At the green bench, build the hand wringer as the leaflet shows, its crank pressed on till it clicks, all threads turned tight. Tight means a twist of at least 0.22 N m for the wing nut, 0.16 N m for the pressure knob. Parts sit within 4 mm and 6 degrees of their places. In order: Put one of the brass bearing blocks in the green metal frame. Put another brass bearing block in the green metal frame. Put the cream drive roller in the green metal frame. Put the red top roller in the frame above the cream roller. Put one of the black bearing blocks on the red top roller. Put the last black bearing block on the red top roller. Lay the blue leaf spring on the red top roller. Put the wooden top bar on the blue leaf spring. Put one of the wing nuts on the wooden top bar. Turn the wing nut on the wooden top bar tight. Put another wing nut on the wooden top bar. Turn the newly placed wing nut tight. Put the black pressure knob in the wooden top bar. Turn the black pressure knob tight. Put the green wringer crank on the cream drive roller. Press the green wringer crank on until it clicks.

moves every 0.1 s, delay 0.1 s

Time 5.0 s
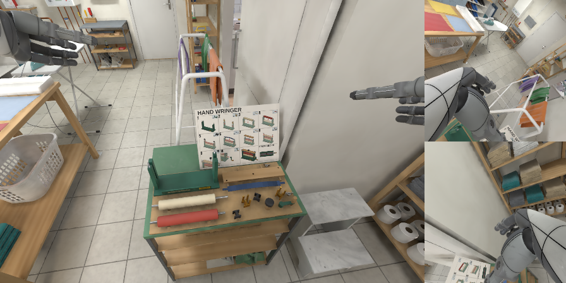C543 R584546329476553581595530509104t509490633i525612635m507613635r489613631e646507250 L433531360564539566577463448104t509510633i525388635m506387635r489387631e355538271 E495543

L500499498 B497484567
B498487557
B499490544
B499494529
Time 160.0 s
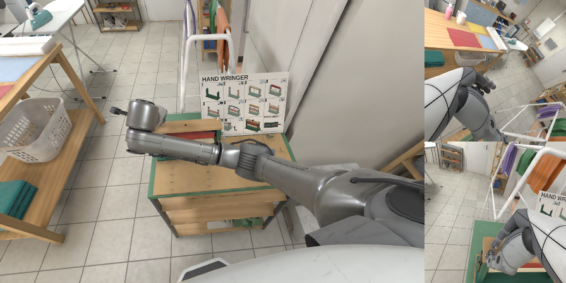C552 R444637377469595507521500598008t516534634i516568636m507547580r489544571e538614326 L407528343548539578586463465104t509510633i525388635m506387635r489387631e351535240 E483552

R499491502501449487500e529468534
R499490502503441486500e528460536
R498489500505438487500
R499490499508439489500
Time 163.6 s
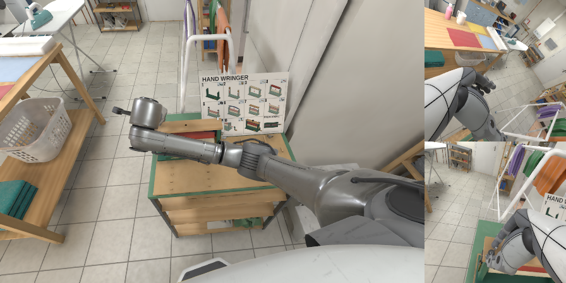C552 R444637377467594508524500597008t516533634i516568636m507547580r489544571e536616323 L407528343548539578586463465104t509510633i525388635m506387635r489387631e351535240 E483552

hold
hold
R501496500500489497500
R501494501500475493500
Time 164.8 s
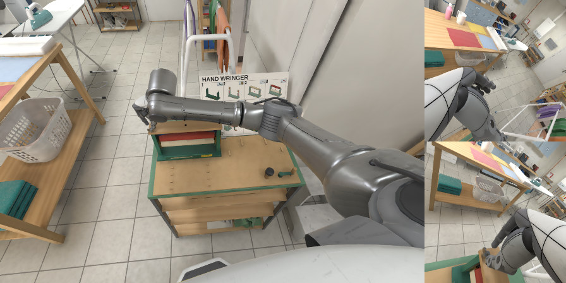C552 R443633377501600501411501546008t516534634i516568636m507547580r489544571e551592344 L407528343548539578586463465104t509510633i525388635m506387635r489387631e351535240 E483552

R504498497514440501500
R504498498513441504500
R505498499512442506500
R505498499510442509500
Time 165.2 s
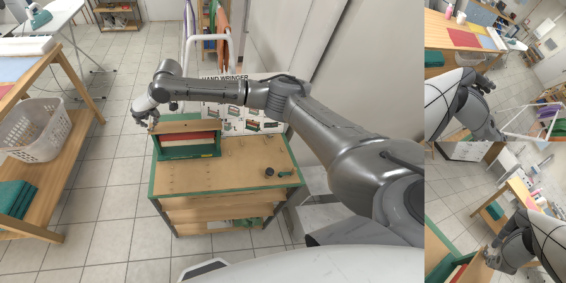C552 R444632377494598520407501465008t516534634i516568636m507547580r489544571e553579349 L407528343548539578586463465104t509510633i525388635m506387635r489387631e351535240 E483552

R505499500508441511500
R505499501506440513500
R503502501504448512500
R502506500501462509500
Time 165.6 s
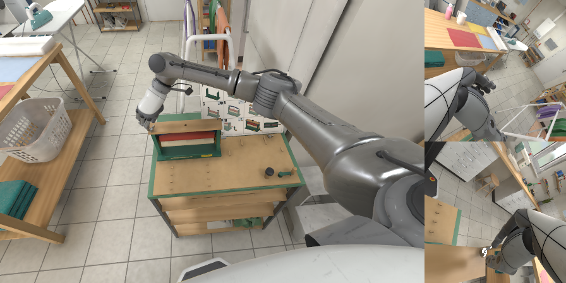C552 R444632377463591515463501407008t516534634i516568636m507547580r489544571e543578349 L407528343548539578586463466104t509510633i525388635m506387635r489387631e351535240 E483552

R501511498500486503500
R500511496500512496500
R501508496498536490500e532511504
R500501496496551488500e540507505
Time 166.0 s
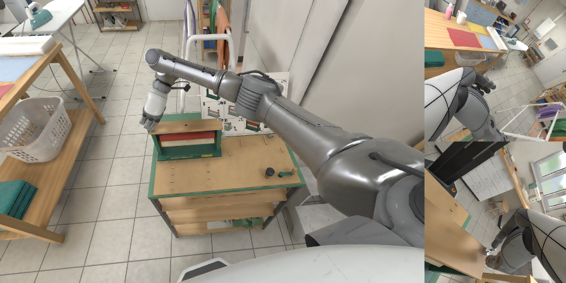C552 R444637377457590509480500402008t516534634i516568636m507547580r489544571e540579347 L407528343548539578586463465104t509510633i525388635m506387635r489387631e352535240 E483552

R499498497493557489500e536503504
R497497497491557491500
R496498499489557493500i500499499
R496498500488558496500i500498499
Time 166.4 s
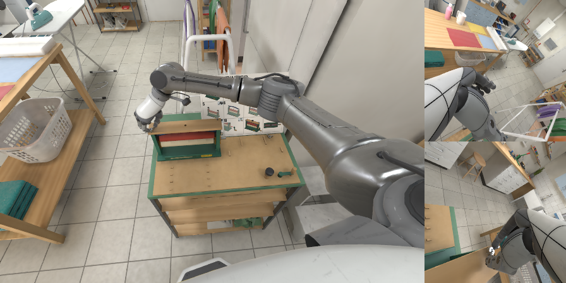C552 R444637377487597521417501445009t516533635i516569636m507547580r489544571e550580349 L407528343548539578586463465104t509510633i525388635m506387635r489387631e351535240 E483552

R498498501487559499500
R500498502486559501500
R501498502486561504500
R502499502488562507500
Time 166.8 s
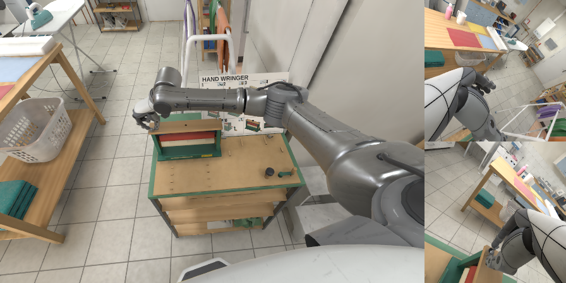C552 R444637377502600507401501513008t516533635i517568635m507547580r489544571e553586347 L407528343548539578586463465104t509510633i525388635m506387635r489387631e351535240 E483552

R503500502490562509500
R504500501491561511500
R505500499494561513500
R505500498497561515500
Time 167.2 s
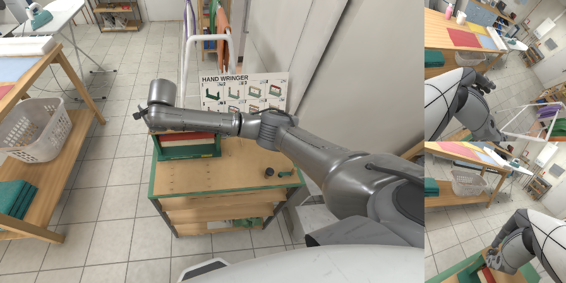C552 R444637377489599492446501584008t516533635i517567635m507547580r489544571e549602337 L407528343548539578586463465104t509510633i525388635m506387635r489387631e351535240 E483552

R505500497499555513500i500500501e467529469
R504501496501544510500e470518476
R503501497502529506500
R502500498
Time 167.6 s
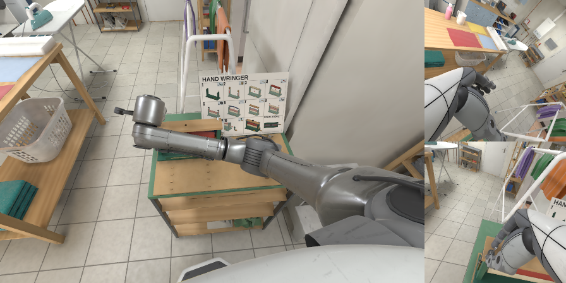C552 R444637377468595505518501598008t516533634i517568636m507547580r489544571e538615325 L407528343548539578586463465104t509510633i525388635m506387635r489387631e351535240 E483552

hold
Ri499500499
hold
R501498499500494498500
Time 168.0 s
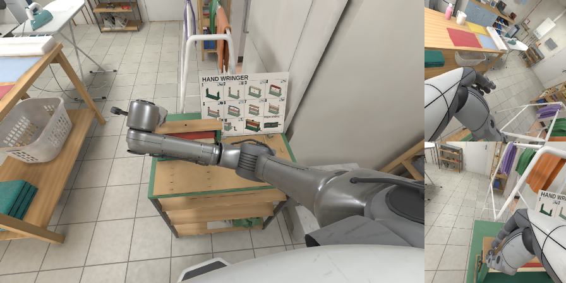C552 R444637377467594510529500596008t516533634i517567636m507547580r489544571e535616323 L407528344548539578586463465104t509510633i525388635m506387635r489387631e351535240 E483552

R501495500499483496500
R501492502499467492500
R500491502500452488500e528472531
R498490502503443486500e529462536
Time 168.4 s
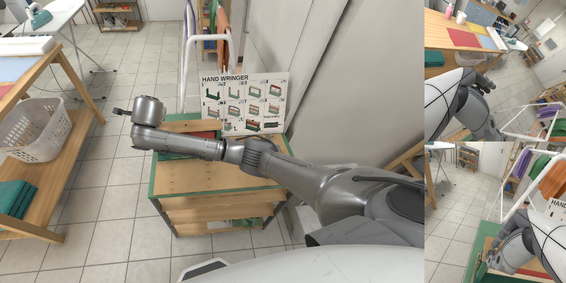C552 R444636377472596502506500600008t516533634i516568635m507547580r489544571e540613327 L407528343548539578586463465104t509510633i525388635m506387635r489387631e351535240 E483552

R498490501505440486500
R498490499508439488500
R499491497510438490500
R500492497512438493500
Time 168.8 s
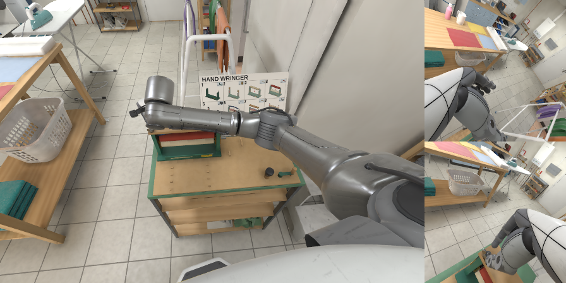C552 R443633377498600497423500564008t516534634i516568635m507547580r489544571e551593343 L407528343548539578586463465104t509510633i525388635m506387635r489387631e351535239 E483552

R502494497513439496500
R503497497513440500500
R504499498513441502500
R504499498512442505500
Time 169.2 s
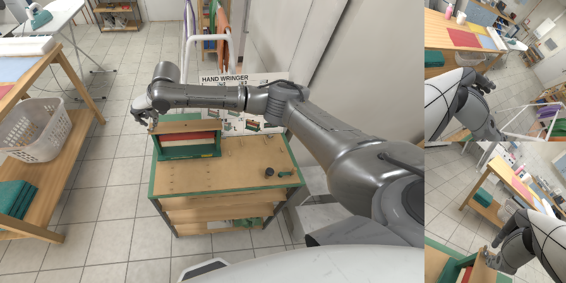C552 R444632377500599514400501494008t516534634i516568635m507547580r489544571e553582348 L407528343548539578586463465104t509510633i525388635m506387635r489387631e351535240 E483552

R504498498511442507500
R505498499510441510500
R505499501508440512500
R504501501505443513500
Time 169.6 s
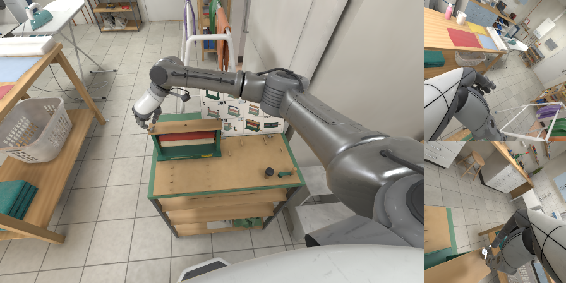C552 R444632377471593521444501417008t516534634i516568635m507547580r489544571e546577349 L407528343548539578586463466104t509510633i525388635m506387635r489387631e351535240 E483552

R503504501502454511500
R502509499500473506500
R501511497499500499500
R500510496499524493500
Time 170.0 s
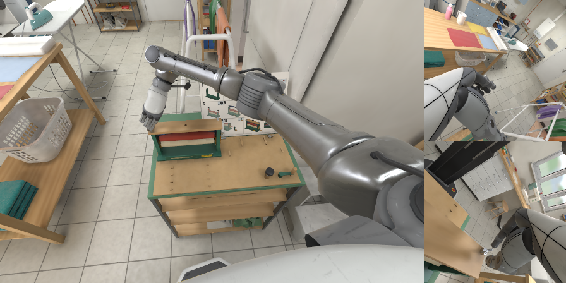C552 R444634377452588503493500400008t516534634i516568635m507547580r489544571e533576347 L407529343548539578586463466104t509510633i525388635m506387635r489387631e351535239 E483552

R501505497497544489500e538509505
R499500496495555488500
R497497497492558489500
R496498497490557492500i500499500
